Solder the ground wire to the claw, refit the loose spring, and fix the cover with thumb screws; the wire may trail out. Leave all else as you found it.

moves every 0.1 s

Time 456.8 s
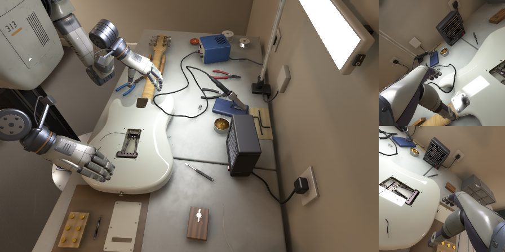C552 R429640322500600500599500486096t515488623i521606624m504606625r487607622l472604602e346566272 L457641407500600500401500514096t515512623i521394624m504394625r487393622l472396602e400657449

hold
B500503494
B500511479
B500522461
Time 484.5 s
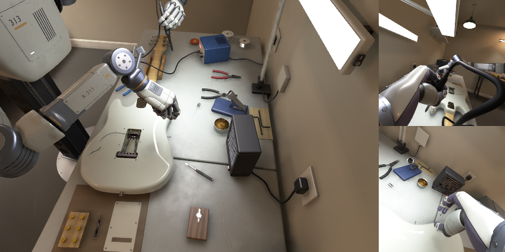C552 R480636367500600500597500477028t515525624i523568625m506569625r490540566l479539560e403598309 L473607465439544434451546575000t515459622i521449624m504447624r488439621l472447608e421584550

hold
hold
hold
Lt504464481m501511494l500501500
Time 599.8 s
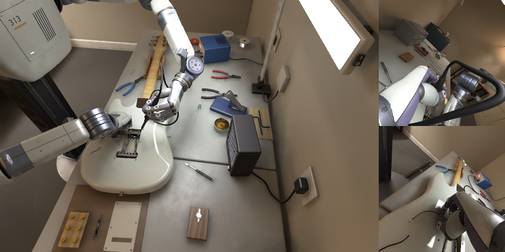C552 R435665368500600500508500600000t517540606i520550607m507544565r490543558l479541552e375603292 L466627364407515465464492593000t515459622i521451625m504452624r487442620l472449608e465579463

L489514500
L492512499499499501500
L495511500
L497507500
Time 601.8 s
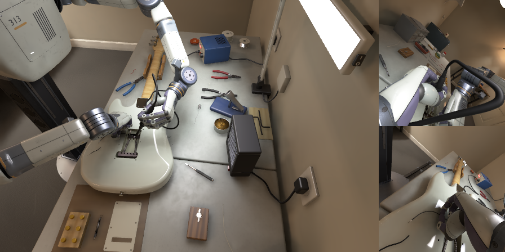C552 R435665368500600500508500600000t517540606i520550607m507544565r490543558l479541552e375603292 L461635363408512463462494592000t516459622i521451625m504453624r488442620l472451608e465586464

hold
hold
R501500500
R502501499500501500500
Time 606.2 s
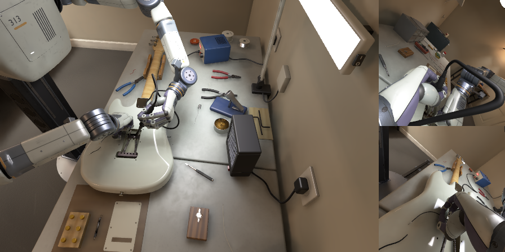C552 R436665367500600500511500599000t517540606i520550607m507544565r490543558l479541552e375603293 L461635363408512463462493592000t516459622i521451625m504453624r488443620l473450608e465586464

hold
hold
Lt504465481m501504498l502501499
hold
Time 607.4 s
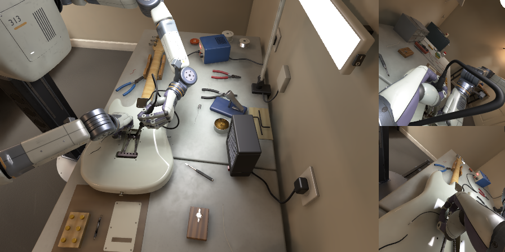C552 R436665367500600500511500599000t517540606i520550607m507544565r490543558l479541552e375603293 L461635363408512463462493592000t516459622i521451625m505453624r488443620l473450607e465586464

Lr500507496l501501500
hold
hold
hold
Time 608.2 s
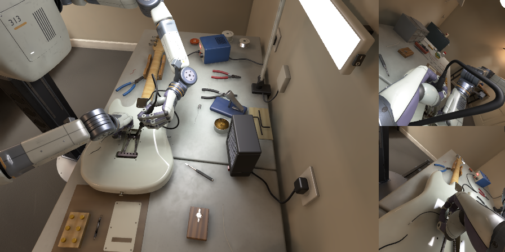C552 R436665367500600500511500599000t517540606i520550607m507544565r490543558l479541552e375603293 L461635363408512463462493592000t516459622i521451625m505453624r487442620l472451608e465586464

hold
hold
hold
hold
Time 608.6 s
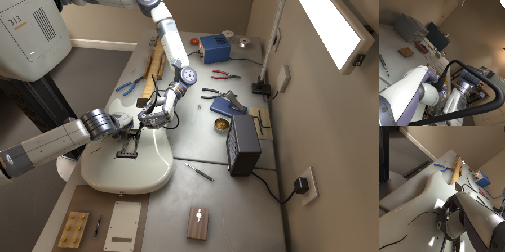C552 R436665367500600500511500599000t517540606i520550607m507544565r490543558l479541552e375603293 L461635363408512463462493592000t516459622i521451625m505453624r487442620l472451607e465586464

hold
hold
hold
hold
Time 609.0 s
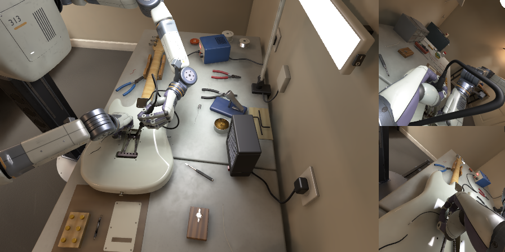C552 R436665367500600500511500599000t517540606i520550607m507544565r490543558l479541552e375603293 L461635363408512463462493592000t516459622i521451625m505453624r487442620l472451607e465586464

hold
hold
hold
hold
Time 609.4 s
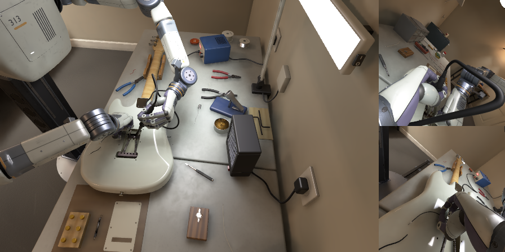C552 R436665367500600500511500599000t517540606i520550607m507544565r490543558l479541552e375603293 L461635363408512463462493592000t516459622i521451625m505453624r487442620l472451607e465586464

hold
Lt504464480i497527484l501502500
hold
hold
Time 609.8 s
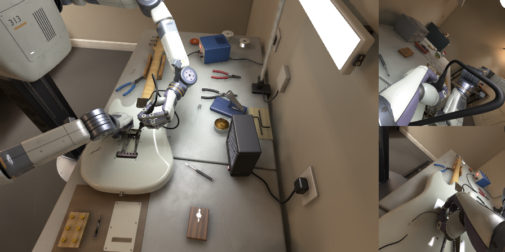C552 R436665367500600500510500599000t517540606i520550607m507544565r490543558l479541552e375603293 L461635363408512463462493592000t516459622i521451625m505453624r487442620l472451608e465586464

hold
Ll502503499
hold
hold
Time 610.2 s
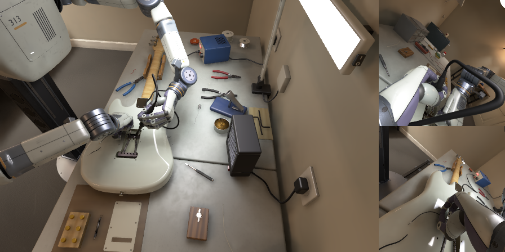C552 R436665367500600500511500599000t517540606i520550607m507544565r490543558l479541552e375603293 L461635363408513463462494592000t516459622i521451625m505453624r487442620l472452608e465586464

hold
hold
hold
hold
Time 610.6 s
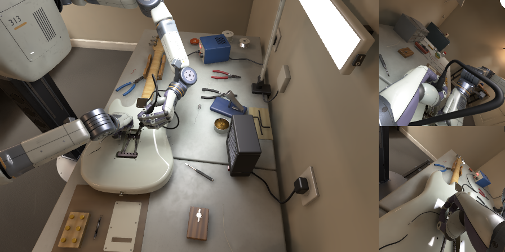C552 R436665367500600500510500599000t517540606i520550607m507544565r490543558l479541552e375603293 L461635363408512463462494592000t516459622i521451625m505453624r487443620l472452608e465586464

hold
hold
hold
hold
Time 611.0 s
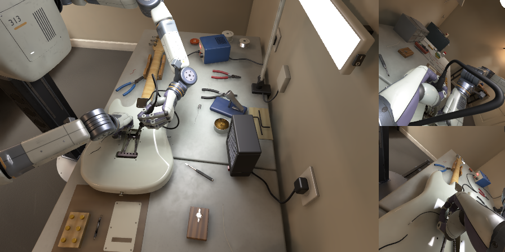C552 R436665367500600500511500599000t517540606i520550607m507544565r490543558l479541552e375603293 L461635363408512463462494592000t516459622i521451625m505453624r487443620l472452608e465586464

hold
hold
hold
hold
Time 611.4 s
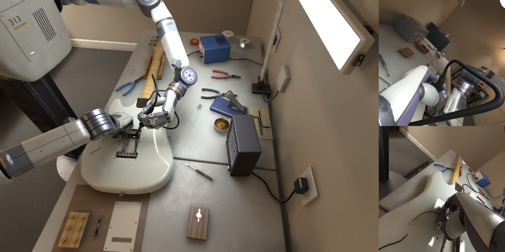C552 R436665367500600500511500599000t517540606i520550607m507544565r490543558l479541552e375603293 L461635363408512463462494592000t516459622i521451625m505453624r487443620l472452608e465586464

hold
hold
hold
hold
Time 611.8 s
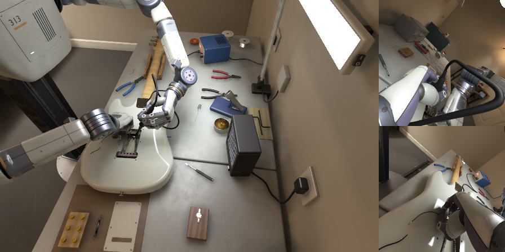C552 R436665367500600500511500599000t517540606i520550607m507544565r490543558l479541552e375603293 L461635363408512463462494592000t516459622i521451625m505453624r487443620l472452608e465586464

hold
hold
R501501499500501500500 Ll503504499
hold
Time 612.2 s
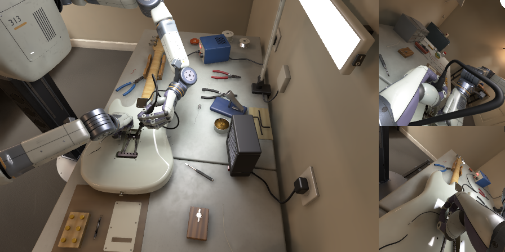C552 R436665367500600500511500599000t517540606i520550607m507544565r490543558l479541552e375603292 L461635363408512463462494592000t516459622i521451625m505453624r487443620l472452608e465586464

R502501498500502500500 L501501499
hold
R502501498500502500500 L501501499
Le500504502
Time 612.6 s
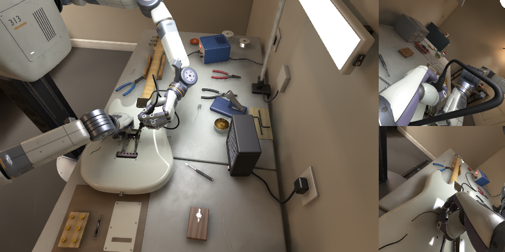C552 R437665367500600500513500599000t517540606i520550607m507544565r490543558l479541552e375603292 L462635363408512463462494592000t516459622i521451625m505453624r487443620l472452609e465586463

R501500499 L500500499m500503499
hold
hold
hold
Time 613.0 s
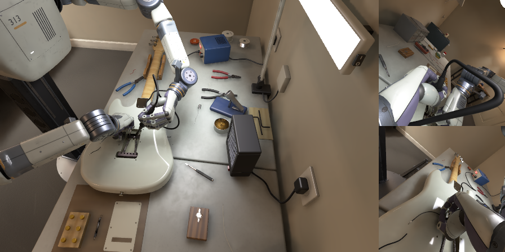C552 R437665367500600500513500599000t517540606i520550607m507544565r490543558l479541552e375602292 L462635363408512463462494592000t516459622i521451625m505453625r487443620l472452609e465587464

L500500500
hold
hold
hold
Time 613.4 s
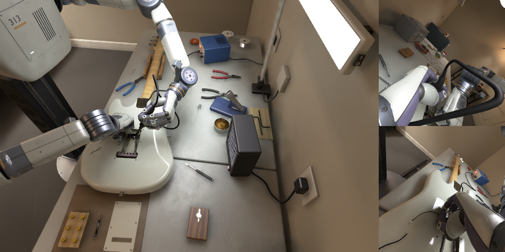C552 R437665367500600500513500599000t517540606i520550607m507544565r490543558l479541552e375602292 L462635363408512463462494592000t516459622i521451625m505453625r487443620l472452609e465587464

hold
hold
hold
hold
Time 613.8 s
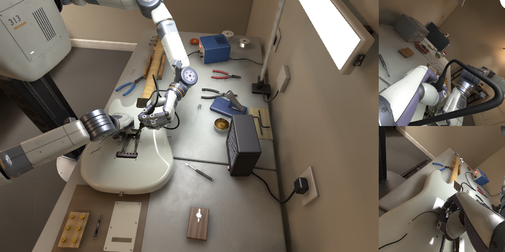C552 R437665367500600500513500599000t517540606i520550607m507544565r490543558l479541552e375602292 L462635363408512463462494592000t516459622i521451625m505453625r487443620l472452609e465587464

hold
hold
hold
hold
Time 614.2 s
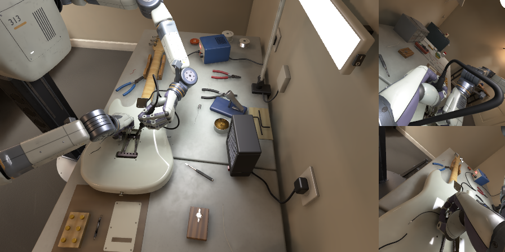C552 R437665367500600500513500599000t517540606i520550607m507544565r490543558l479541552e375602292 L462635363408512463462494592000t516459622i521451625m505453625r487443620l472452609e465587464

hold
Li497526485l503504498
hold
hold
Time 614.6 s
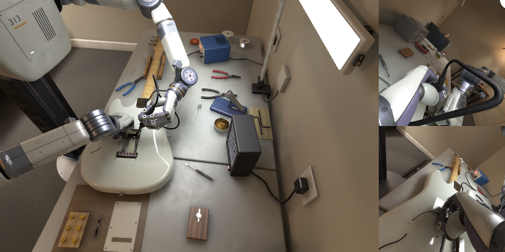C552 R437665367500600500513500599000t517540606i520550607m507544565r490543558l479541552e375602292 L462635363408512463462494592000t516459622i521451625m505453625r487443620l472453609e465587464

hold
hold
hold
hold
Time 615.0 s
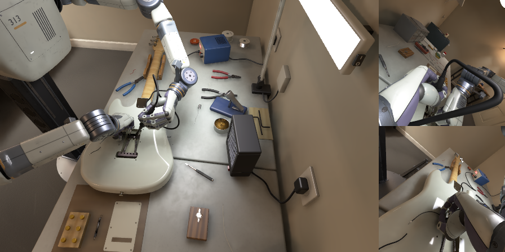C552 R437665367500600500513500599000t517540606i520550607m507544565r490543558l479541552e375602292 L462635363408512463462494592000t516459622i521451625m505453625r487443620l472453609e465587464

hold
hold
hold
hold
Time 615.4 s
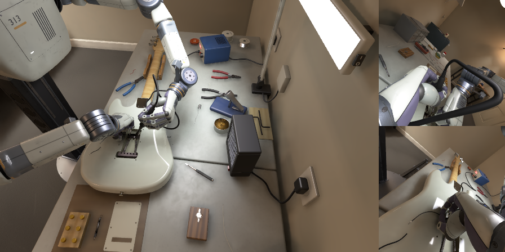C552 R437665367500600500513500599000t517540606i520550607m507544565r490543558l479541552e375602292 L462635363408512463462494592000t516459622i521451625m505453625r487443620l472453609e465587464

hold
hold
hold
hold
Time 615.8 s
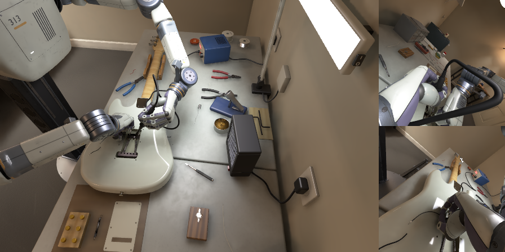C552 R437665367500600500513500599000t517540606i520550607m507544565r490543558l479541552e375602292 L462635363408512463462494592000t516459622i521451625m505453625r487443620l472453609e465587464

hold
hold
hold
hold
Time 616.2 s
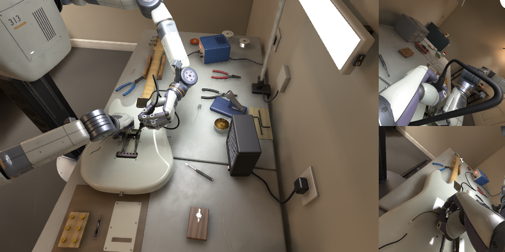C552 R437665367500600500513500599000t517540606i520550607m507544565r490543558l479541552e375602292 L462635363408512463462494592000t516459622i521451625m505453625r487443620l472453609e465587464

Lm500504498l503504498
hold
hold
hold
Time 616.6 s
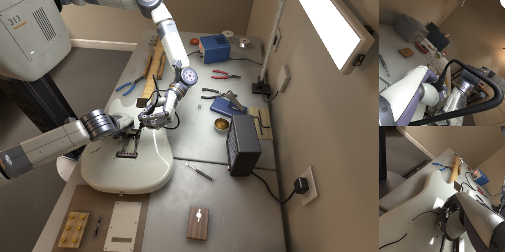C552 R437665367500600500513500599000t517540606i520550607m507544565r490543558l479541552e375602292 L462635363408512463462494592000t516459622i521451625m505453625r487443620l472453608e465587464

hold
hold
hold
hold
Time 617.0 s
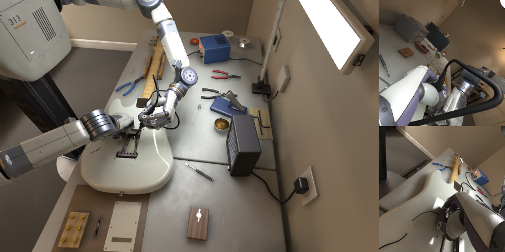C552 R437665367500600500513500599000t517540606i520550607m507544565r490543558l479541552e375602292 L462635363408512463462494592000t516459622i521451625m505453625r487443620l472453608e465587464

hold
Lt503464480l505504498
hold
hold
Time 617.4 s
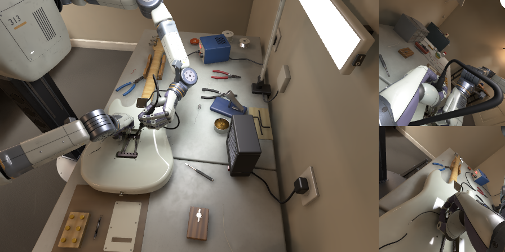C552 R437665367500600500513500599000t517540606i520550607m507544565r490543558l479541552e375602292 L462635363408512463462494592000t516459622i521451625m505453625r487443620l472453608e465587464

R500501501500499500500
hold
hold
R500501500500499500500
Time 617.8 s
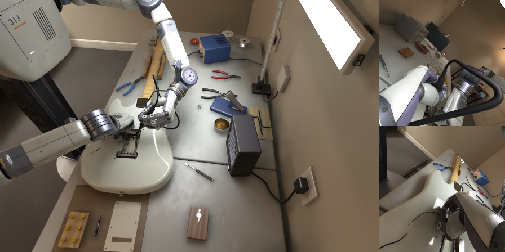C552 R437665367500600500512500599000t517540606i520550607m507544565r490543558l479541552e375602293 L462635363408512463462494592000t516459622i521451625m505453625r487443620l472453608e465587464

hold
Ll506505497
R500501501
hold
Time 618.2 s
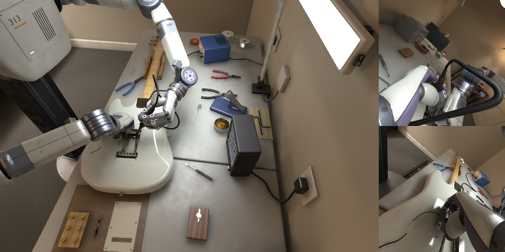C552 R437665367500600500512500599000t517540606i520550607m507544565r490543558l479541552e375603293 L462635363408512463462494592000t516459622i521451625m505453625r487443620l471454608e465587464

hold
hold
hold
hold
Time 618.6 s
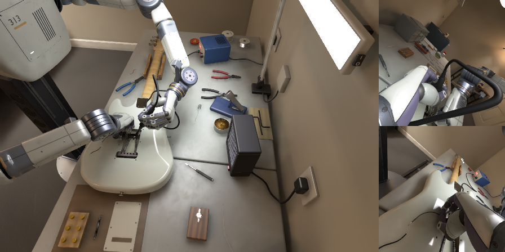C552 R437665367500600500512500599000t517540606i520550607m507544565r490543558l479541552e375603293 L462635363408512463462494592000t516459622i521451625m505453625r487443620l471454608e465587464

hold
hold
hold
hold
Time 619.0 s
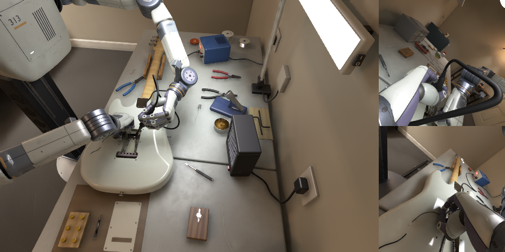C552 R437665367500600500512500599000t517540606i520550607m507544565r490543558l479541552e375603293 L462635363408512463462494592000t516459622i521451625m505453625r487443620l471454608e465587464

Lm500504497l507505497
hold
hold
hold
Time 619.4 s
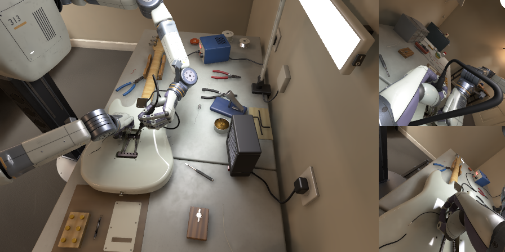C552 R437665367500600500512500599000t517540606i520550607m507544565r490543558l479541552e375603293 L462635363408512463462494592000t516459622i521451625m504453624r487443620l471453608e465587464

Lm500503498l508505497
hold
hold
Lm500503499l507504497
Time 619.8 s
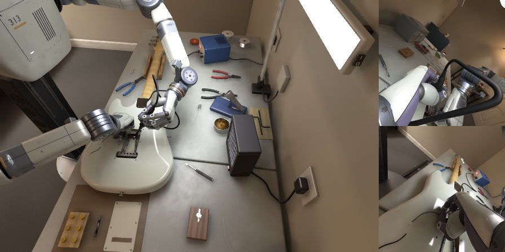C552 R437665367500600500512500599000t517540606i520550607m507544565r490543558l479541552e375603293 L462635363408512463462494592000t516459622i521451625m504453624r487443620l472453608e465587464

hold
hold
hold
hold
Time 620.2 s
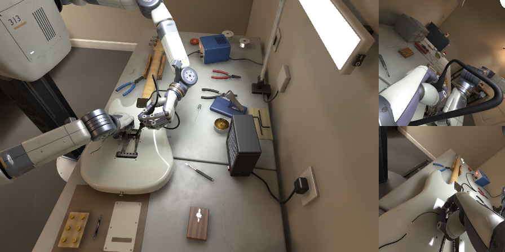C552 R437665367500600500512500599000t517540606i520550607m507544565r490543558l479541552e375603293 L462635363408512463462494592000t516459622i521451625m503453625r487443620l472452608e465587464

hold
hold
hold
hold
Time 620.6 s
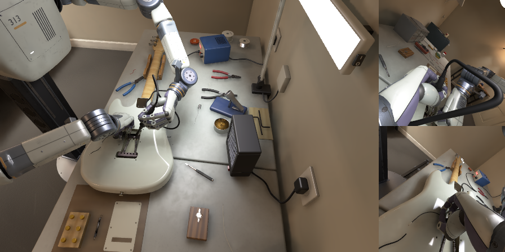C552 R437665367500600500512500599000t517540606i520550607m507544565r490543558l479541552e375603293 L462635363408512463462494592000t516459622i521451625m503453625r487443620l472452608e465587464

hold
hold
hold
L500499500
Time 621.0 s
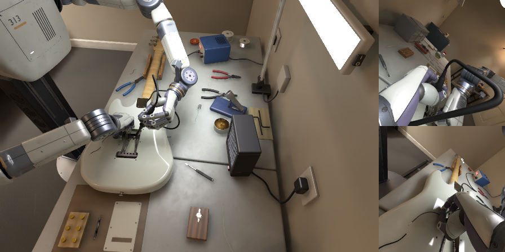C552 R437665367500600500512500599000t517540606i520550607m507544565r490543558l479541552e375603293 L462635363408512463462494592000t516459622i521451625m503453625r487443620l472452608e465587464

L501497500
L502495501
L503493501
L504491501
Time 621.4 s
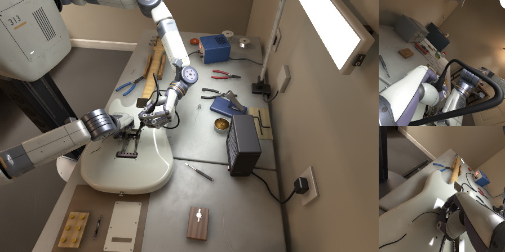C552 R437665367500600500512500599000t517540606i520550607m507544565r490543558l479541552e375603293 L462634363408512463462494592000t516459622i521451625m503453625r487443620l472452608e465586464

L506489500
L509485500
L512483500
L512482500
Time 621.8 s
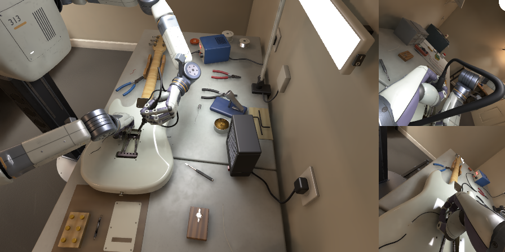C552 R437665367500600500512500599000t517540606i520550607m507544565r490543558l479541552e375603293 L465629363408512463462494592000t516459622i521451625m503453625r487443620l472452608e465583464

L511484500
L507489500
hold
L501499500
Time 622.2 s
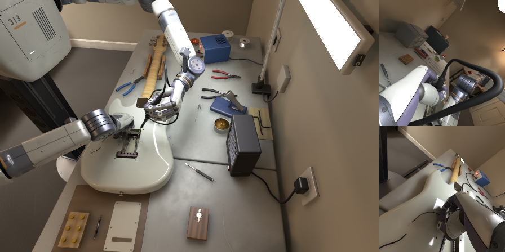C552 R437665367500600500512500599000t517540606i520550607m507544565r490543558l479541552e375603293 L468624363408512463462494592000t516459622i521451625m503453625r487443620l472452608e465581464

hold
L500500500
Lt502464480m501503498l507503497
hold
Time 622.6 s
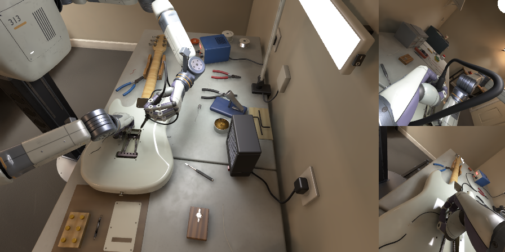C552 R437665367500600500512500599000t517540606i520550607m507544565r490543558l479541552e375603293 L468624363408512463462494592000t516459622i521451625m503453625r487443620l472452608e465581464

R500500499
Ll506502498
R500501499500501500500
hold
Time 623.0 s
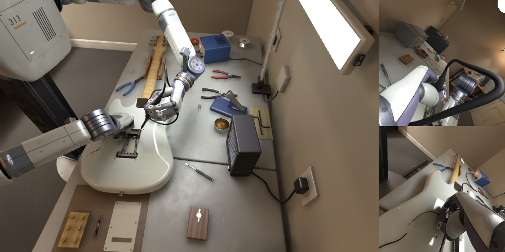C552 R437665367500600500512500599000t517540606i520550607m507544565r490543558l479541552e375603293 L468624363408512463462494592000t516459622i521451625m504453624r487443620l473450607e465581464

Li497525485m500504498r501506497l504502498
hold
hold
hold
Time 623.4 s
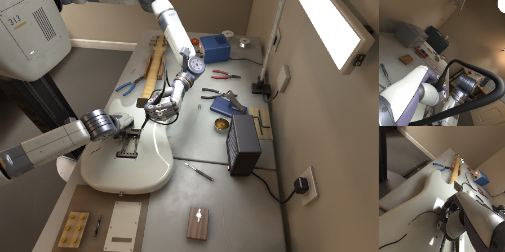C552 R437665367500600500512500599000t517540606i520550607m507544565r490543558l479541552e375603293 L468624363408512463462494592000t515459622i521451624m503453624r487442620l473450607e465581464

Li497525486m501503498
hold
hold
hold
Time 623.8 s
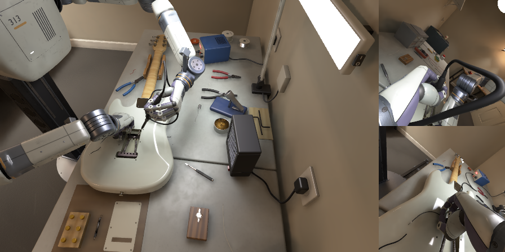C552 R437665367500600500513500599000t517540606i520550607m507544565r490543558l479541552e375603293 L468624363408512463462494592000t515459622i521451625m504452624r487442620l473449607e465581464

hold
hold
Lt504465480m501504498l503502499
hold
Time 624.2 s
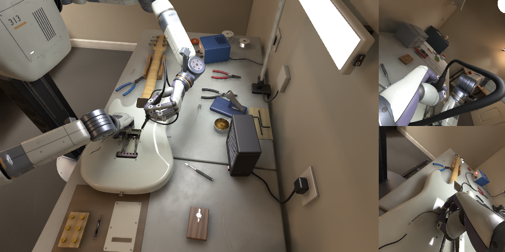C552 R437665367500600500513500599000t517540606i520550607m507544565r490543558l479541552e375603293 L468624363408512463462494592000t515459622i521451625m504452624r487442620l473449607e465581464

hold
Lm500505497l503503499
hold
Lm500509494r501506498l501502499
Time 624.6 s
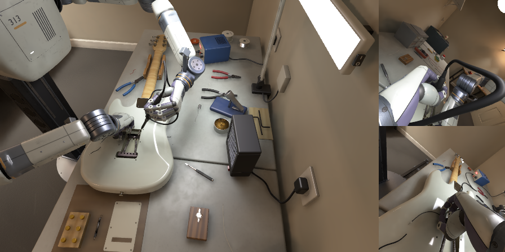C552 R437665367500600500513500599000t517540606i520550607m507544565r490543558l479541552e375603293 L468624363408512463462494592000t515459622i521451625m504453624r487442620l473450607e465581464

hold
hold
hold
hold
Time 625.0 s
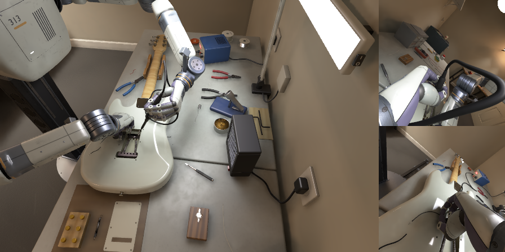C552 R437665367500600500513500599000t517540606i520550607m507544565r490543558l479541552e375603293 L468624363408512463462494592000t516459622i521451625m507454623r488442620l473450607e465581464

hold
hold
hold
Li497525486m498508495l500502500
